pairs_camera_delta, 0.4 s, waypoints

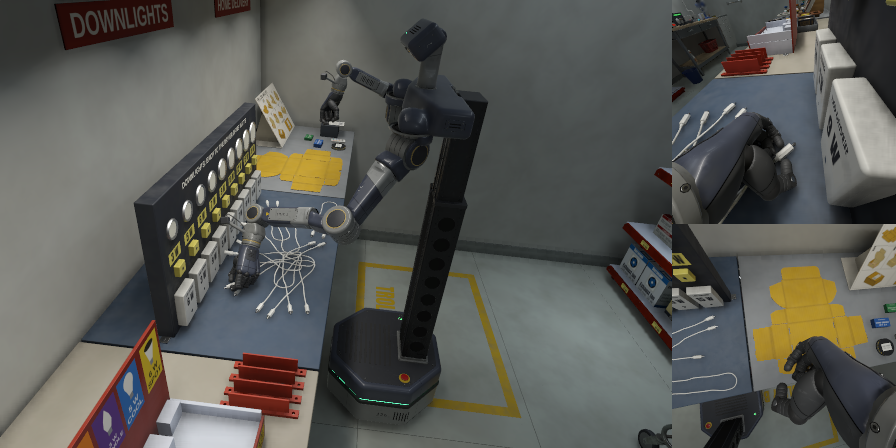R -22 -435 1823, 16 99 -3, -69 14 71, 10, tips 17 29 106, 18 65 108, 6 43 75, -10 41 66, -21 39 59. L -328 195 1298, -51 81 29, -33 -49 80, 10, tips 17 -29 106, 18 -64 108, 6 -43 74, -10 -40 66, -21 -39 59. Base. Camera 850, 8 -86 -50

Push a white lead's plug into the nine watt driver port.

R: position x=-1 y=+0 z=-1 rotation rx=+0.1 ry=+0.0 rz=+0.0 grip=-1 thumb thumb_x=+0 thumb_y=+1 thumb_z=+0 index index_x=-1 index_y=+0 index_z=+0 middle middle_x=+0 middle_y=+0 middle_z=+0 ring ring_x=-1 ring_y=+0 ring_z=+0 little little_x=+0 little_y=+0 little_z=+0 | L: position x=-2 y=-3 z=+3 rotation rx=+0.7 ry=-0.1 rz=+0.1 grip=+1 thumb thumb_x=+0 thumb_y=+0 thumb_z=+0 index index_x=-1 index_y=-2 index_z=+1 middle middle_x=+0 middle_y=+0 middle_z=+1 ring ring_x=+0 ring_y=+0 ring_z=+0 little little_x=+0 little_y=+0 little_z=+0 | base forward=+0 left=+0 turn_left=+0.0
